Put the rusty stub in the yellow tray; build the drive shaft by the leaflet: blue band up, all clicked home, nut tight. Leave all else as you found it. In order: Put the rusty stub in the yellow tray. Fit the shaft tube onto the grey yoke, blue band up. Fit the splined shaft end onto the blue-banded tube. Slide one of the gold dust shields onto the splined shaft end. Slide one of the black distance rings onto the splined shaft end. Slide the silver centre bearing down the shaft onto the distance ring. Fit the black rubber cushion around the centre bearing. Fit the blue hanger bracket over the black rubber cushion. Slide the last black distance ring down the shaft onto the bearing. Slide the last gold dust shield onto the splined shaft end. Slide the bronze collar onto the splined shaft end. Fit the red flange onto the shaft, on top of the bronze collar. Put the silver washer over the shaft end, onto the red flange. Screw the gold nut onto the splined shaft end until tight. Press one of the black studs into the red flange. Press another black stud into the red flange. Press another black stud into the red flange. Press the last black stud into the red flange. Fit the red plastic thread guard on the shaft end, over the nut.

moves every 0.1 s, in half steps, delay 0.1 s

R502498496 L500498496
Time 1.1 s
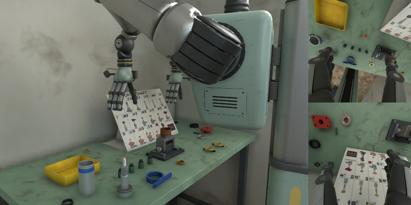C509 R535546584501600500455500411126t500425645i523574647m500574647r477574647e598450551 L474536491499600500545500589126t500576645i523426647m500426647r477426647e469445417

R502492496 L502494496
R500480498e494482502 L502480498e502484504
R500462498e494464502 L500462498e502466504
R502450496e496454500 L500450496e502456504
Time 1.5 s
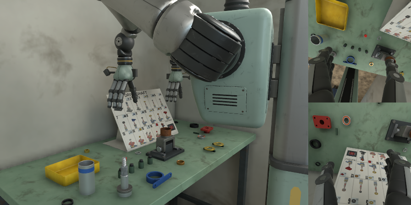C509 R535543584501600499455500411126t500425645i523574647m500574647r477574647e598449551 L474533491500600500545500589126t500576645i523426647m500426647r477426647e469444417

R502448496e496454500 L502448496e504456502
R500448498e494454500 L502448496e504456502
R500456498e494460502 L500458496e502462504
R502458496e496460502 L500460498e502462504
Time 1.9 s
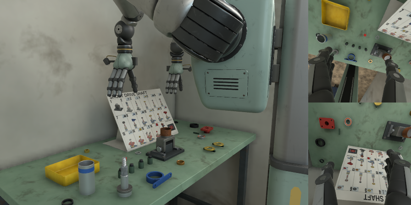C509 R535533584501600500455500411126t500425645i523574647m500574647r477574647e598439551 L474522491500600500545500589126t500576645i523426647m500426647r477426647e469433416

R502464496e496462502 L500464498e500464506
R500476496e494470504 L502476496e498474506
hold
hold
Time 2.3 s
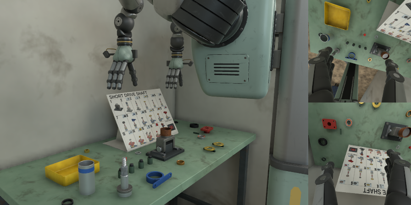C509 R535527584500600499455500411126t500425645i523574647m500574647r477574647e597431551 L474517491500600500545500589126t500576645i523426647m500426647r477426647e469426417

R502496498
R502494498 L500496498
hold
B499498500
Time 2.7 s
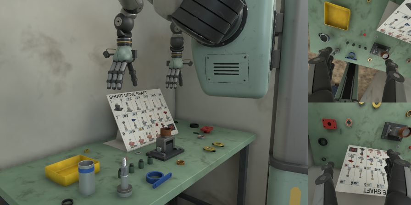C509 R535527584501600499455500411126t500425645i523574647m500574647r477574647e597431551 L474517491500600500545500589126t500576645i523426647m500426647r477426647e469426417

B496490498
B492479496
B489469494
B485460492
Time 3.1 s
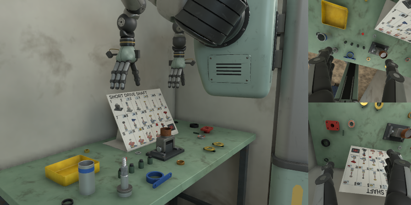C509 R542526590501600500454500411126t500425645i523574647m500574647r477574647e605431557 L480517497500600501546499589126t500576645i523426647m500426647r477426647e475426424

B482453490
B481449490
B480446489
B479446489
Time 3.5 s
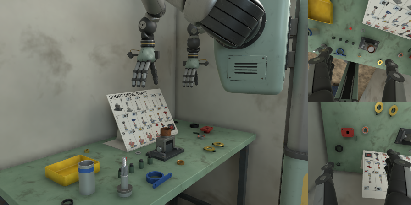C509 R566527607500600499451500413126t500425645i523574647m500574647r477574647e627431571 L501517516499600500549500587126t500576645i523426647m500426647r477426647e493426442

B480448489
B482452490
B484458492
B487466493
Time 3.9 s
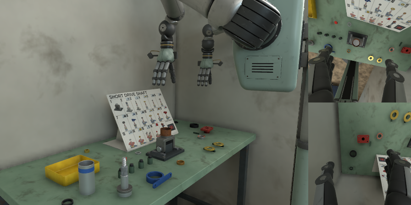C509 R586527621500600499449500414126t500425645i523574647m500574647r477574647e644431582 L519517532499600500551500586126t500576645i523426647m500426647r477426647e507426456

B491475495
B495486497
hold
hold
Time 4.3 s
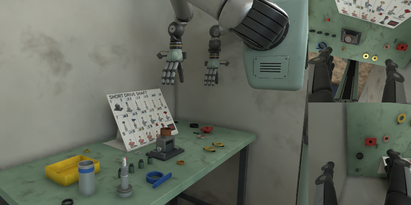C509 R596527627500600499448500415126t500425645i523574647m500574647r477574647e655430589 L528517539499600500552500585126t500576645i523426647m500426647r477426647e516426465

hold
hold
hold
hold
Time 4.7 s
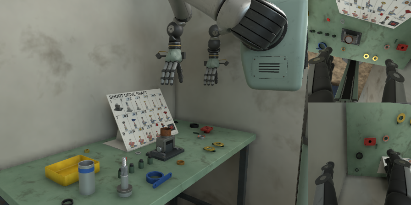C509 R595527627501600500448500415126t500425645i523574647m500574647r477574647e656431589 L527517538500600500552500585126t500576645i523426647m500426647r477426647e516426465

hold
hold
hold
hold
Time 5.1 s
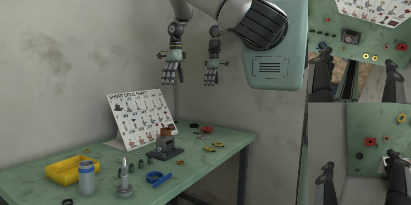C509 R596527627501600499448500415126t500425645i523574647m500574647r477574647e656431589 L528517539500600500552500585126t500576645i523426647m500426647r477426647e517426465

L500506494500498500500t500497500i500503500m500503500r500503500
L499514492500496500500t500494500i500506500m500506500r500506500
L495524488500492500500t500491500i500509500m500509500r500509500
L491532483500488500500t500489500i500510500m500510500r500510500
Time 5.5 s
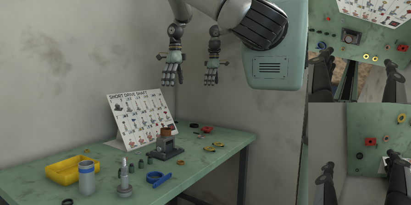C509 R596527627501600499448500415126t500425645i523574647m500574647r477574647e656431589 L527519538500600500550500587123t500572645i523431647m500431647r477431647e516427465

L489544479500484500500t500490500i500511500m500511500r500511500
L488552477502482500500t500492500i500511500m500511500r500511500
L486558473500480500500t500494500i500511500m500511500r500511500
L486558473500480500500t500494500i500511500m500511500r500511500
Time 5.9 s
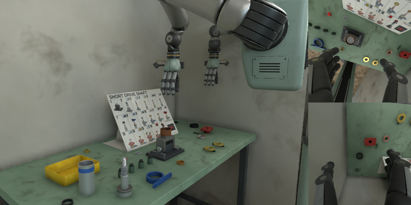C509 R596527627501600499448500415126t500425645i523574647m500574647r477574647e656431589 L524529534500600500539500592100t500561646i523443647m500443647r477443647e510432464

L486556475500482500500t500494500i500504500m500504500r500504500
L488558473500480500500t500493500i500504500m500504500r500504500
L488558475500480500500t500492499i500504500m500504500r500504500
L486558475502480500500t500499500i500502500m500502500r500502500
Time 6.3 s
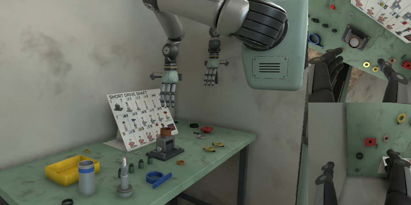C509 R596527627501600499448500415126t500425645i523574647m500574647r477574647e656431589 L521542529500600500524500597086t500555646i523451647m500451647r477451647e505440462

L486556475500482500500t500488500i500508500m500508500r500508500
L488554475500482500500t500500499i500501500m500501500r500501500
L489546479500484500500t500497500
L491536481500488500500t500494500i500503500m500503500r500503500
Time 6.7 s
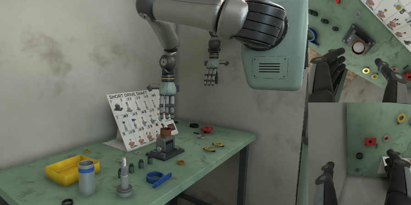C509 R596527627501600499448500415126t500425645i523574647m500574647r477574647e656431589 L518555524500600500511500599075t500549645i523456647m500456647r477456647e500449460

L493524487500490500500t500498500i500499500m500499500r500499500
L497514492
L500506494502498502500
hold
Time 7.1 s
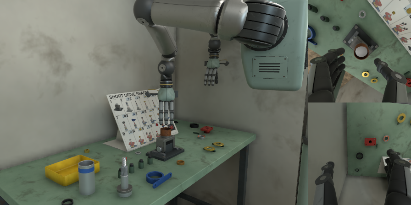C509 R596527627501600499448500415126t500425645i523574647m500574647r477574647e656431589 L516560522500600500505500600074t500547645i523455647m500455647r477455647e498453459

L500498498500500500500
hold
hold
hold
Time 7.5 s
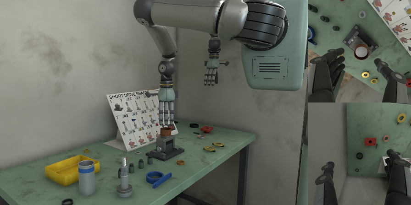C509 R596527627501600499448500415126t500425645i523574647m500574647r477574647e656431589 L516560522500600500505500600075t500547645i523455647m500455647r477455647e498453459

hold
L502498496
L502496494
hold
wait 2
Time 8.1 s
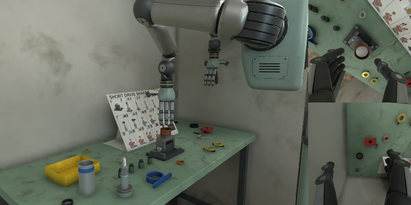C509 R596527627501600499448500415126t500425645i523574647m500574647r477574647e656431589 L516560522500600500505500600075t500547645i523455647m500455647r477455647e498453458

L500514500t500498500i500503500m500503500r500503500
L500530502t500496500i500505500m500505500r500505500
L498542504
L498548504t500496500i500505500m500505500r500505500
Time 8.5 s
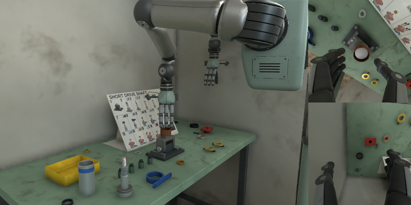C509 R596527627501600499448500415126t500425645i523574647m500574647r477574647e656431589 L516566523500600500505500600069t500545645i523458647m500458647r477458647e498457460

L500540502t500496500i500504500m500504500r500504500e505524514
L502528498t500500499i500500499m500500499r500500499e505516512
L500512498t500491499i500505499m500505499r500505499
Lt500499500i500501500m500501500r500501500
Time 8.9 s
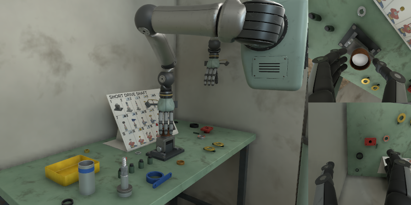C509 R596527627501600499448500415126t500425645i523574647m500574647r477574647e656431589 L516572524500600500505500600064t500542645i523461647m500461647r477461647e499460462

Lt500496500i500502500m500502500r500502500
Lt500489499i500506500m500506500r500506500
Lt500497500i500503500m500503500r500503500
Lt500495500i500505500m500505500r500505500
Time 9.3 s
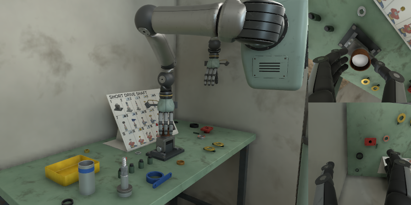C509 R596527627501600499448500415126t500425645i523574647m500574647r477574647e656431589 L516572523500600500505500600053t500536645i523465646m500465646r477465646e499461462

Lt500501500i500505500m500505500r500505500
hold
Li500505500m500505500r500505500
Li500505500m500499500r500505500
Li500505500m500499500r500505500
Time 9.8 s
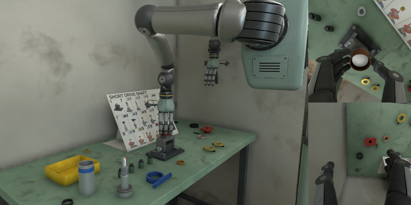C509 R596527627501600499448500415126t500425645i523574647m500574647r477574647e656431589 L516572523500600500505500600049t500536645i523470646m500469646r477470646e499461462

Li500505500r500505500
Li500504500r500504500
Li500504500r500504500
Li500504500r500504500
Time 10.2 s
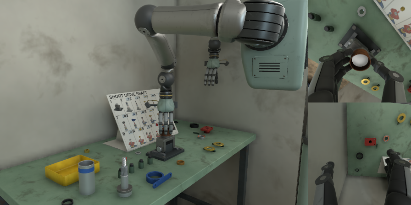C509 R596527627501600499448500415126t500425645i523574647m500574647r477574647e656431589 L516572524500600500505500600050t500536645i523476646m500468647r477476646e499461462

Li500504500r500504500
Li500504500r500504500
Li500504500r500499500
Lt500495499i500502499m500503499r500502499
Lt500481496i500508497m500510498r500509497
Lt500469490i500514494m500516496r500516494
Lt500467488i500516494m500517496r500518494
Lt500467488i500517494m500518496r500519494
Li500517494m500519496
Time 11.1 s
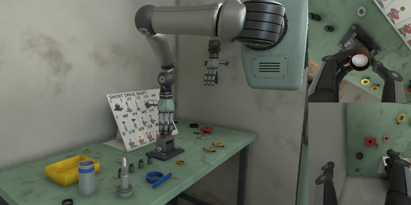C509 R596527627501600499448500415126t500425645i523574647m500574647r477574647e656431589 L516572524500600500505500600044t500532644i523482646m500471646r477481646e499461462

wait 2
L500486498
L500476498
L500466498
L500466496
L498460494
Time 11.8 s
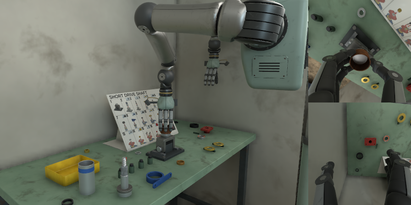C509 R596527627501600499448500415126t500425645i523574647m500574647r477574647e656431589 L516569524500600500505500600044t500532644i523482646m500471647r477481647e499458461

L491458489
L472466474500498500500
L455484455
L438502439
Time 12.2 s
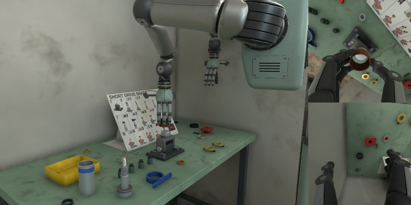C509 R596527627500600499448500415126t500425645i523574647m500574647r477574647e656431589 L512560520500600500504500600044t500532644i523482646m500471647r477481647e495453454

L431516433
L429526431500498500500e476508442
L429530433e478510442
L429530435500498500500e480514444
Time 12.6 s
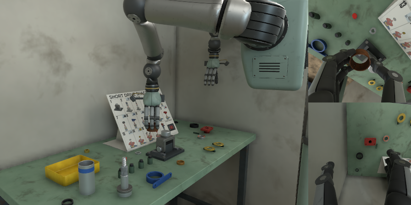C509 R596527627501600499448500415126t500425645i523574647m500574647r477574647e656431589 L498564508500600500503500600044t500532644i523482646m500471647r477481647e491453443

L429530435e484512449
L429530433500498500500e486520451
L431530435502498500500e484534443
L433530435e488532449
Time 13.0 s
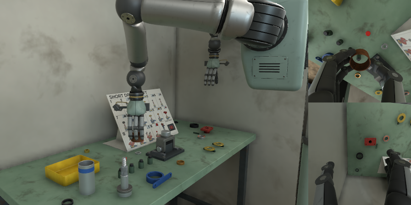C509 R596527627501600499448500415126t500425645i523574647m500574647r477574647e656431589 L480571492500600500502500600044t500532644i523482646m500471647r477481647e486459428

L440526441e491530455
L457518459e494534469
L474512474e497524484
L487504485500498502500e499510492
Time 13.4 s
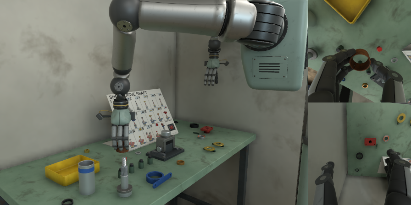C509 R596527627501600499448500415126t500425645i523574647m500574647r477574647e656431589 L468577481500600501502499600044t500532644i523482646m500471647r477481647e485464420

hold
hold
hold
hold
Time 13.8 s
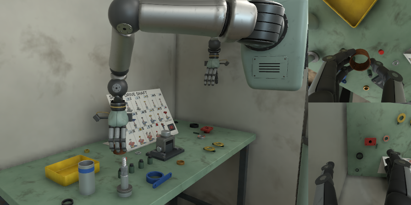C509 R596527627501600499448500415126t500425645i523574647m500574647r477574647e656431589 L467577480500600500501500600044t500532644i523482646m500471647r477481647e484465419

hold
B499504496
B496514484
B493529469
B490542455
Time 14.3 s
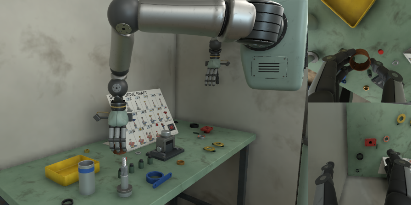C509 R598527626501600499446499416126t500425645i523574647m500574647r477574647e658431586 L467577482500600500503500600044t500532644i523482646m500471647r477481647e483465419

B488551445
Li500516495m500519494r500518493 B487555441
B488553444
B489546450
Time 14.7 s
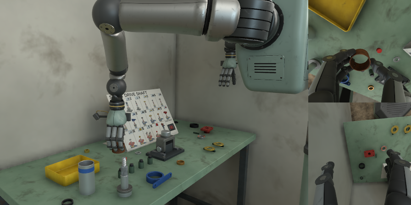C509 R618526605500600500434500425126t500425645i523574647m500574647r477574647e670431558 L465577483500600501518499598044t500532644i523482646m500471646r477481647e472465420

B491537459
B495522475
hold
hold
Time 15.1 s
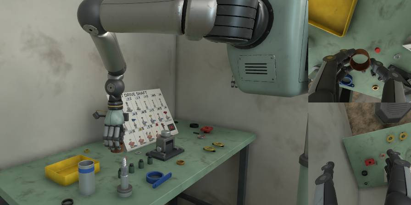C509 R630526588500600500425500434126t500425645i523574647m500574647r477574647e676431535 L464578486500600501530499595044t500532644i523482646m500471646r477481646e463465423

hold
hold
hold
hold
